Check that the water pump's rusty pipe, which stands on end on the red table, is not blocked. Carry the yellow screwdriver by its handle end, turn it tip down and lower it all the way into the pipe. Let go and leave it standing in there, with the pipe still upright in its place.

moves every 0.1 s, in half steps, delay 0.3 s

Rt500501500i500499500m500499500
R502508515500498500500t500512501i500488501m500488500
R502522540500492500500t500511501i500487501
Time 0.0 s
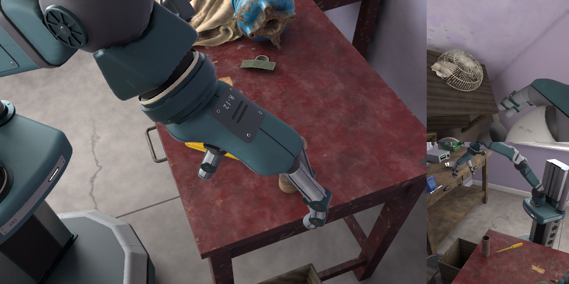C552 R504591307500600501590500457096t515488623i521606624m504606625e408586347

R502536566500488500500t500515501i500487501m500488500
R501546585500484500500t500512500i500488500m500488500
R500554592499482499500t500513500i500489500m500488500
R497556595497480500500t500512500i500490500m500488500
R493556597499478501500t500501500i500501500m500499500
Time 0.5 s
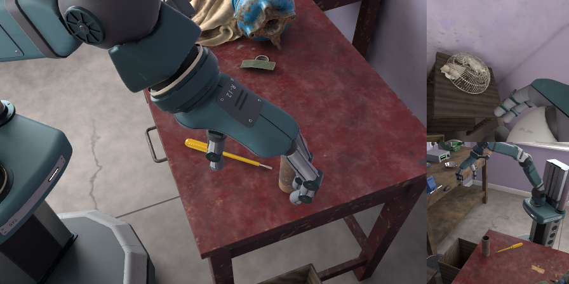C552 R504598319500600501594500465072t515504625i521589626m504592625e399579354

R493558597499478501500t500505500i500497500m500499500
R490560597497478500500t500503500i500495500m500495500
R485560597496476502500i500496500m500495500
R480560596494474500500t500503500i500496500m500495500
R479562594494474500500t500505499i500496499m500499499
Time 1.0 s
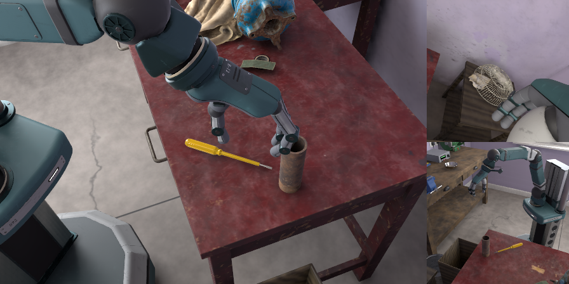C552 R502614344500600498599500484052t515514624i521580626m504582625e387573363

R476564592494474500500t501511499i500492499m500497499
R472566590493472502500t500503500i500497500m500498500
R469566588493472502500t500497500i500502500m500499500
R466568588493472499500
R466570585493470499500
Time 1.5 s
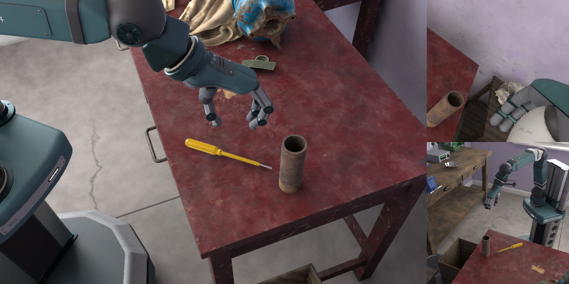C552 R496630367501600491600500508037t516523624i521572625m504577625e379571368

R463572582492470500500
R461574578492470500500
R458576576491468498500
R457578571490468496500
R455582567489468498500
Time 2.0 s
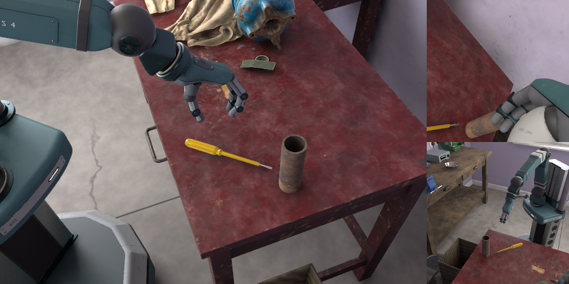C552 R487649387504599484594501535045t515517624i521576625m504577625e375570370

R456586560490470499500
R460586553491472498500
R467580543494478497500
R475572534496486499500
R483562522500492500500
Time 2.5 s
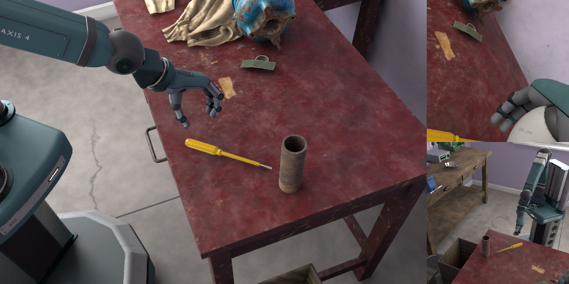C552 R476671402513596477580504559045t515517624i521576625m504577625e377571373

R491550513500496500500
R496532507
hold
R499502501
hold
